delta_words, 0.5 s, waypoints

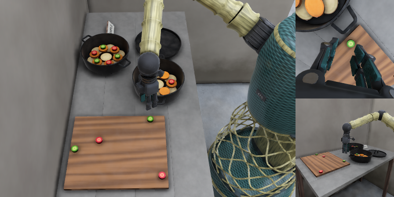R 4 1067 855, 0 100 1, 47 1 -88, 41. Base. Camera 1993, 0 78 63, 100 0 0

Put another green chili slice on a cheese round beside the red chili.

R right 2 down 50 near 24 tipnear 1 ccw 3 B500500500
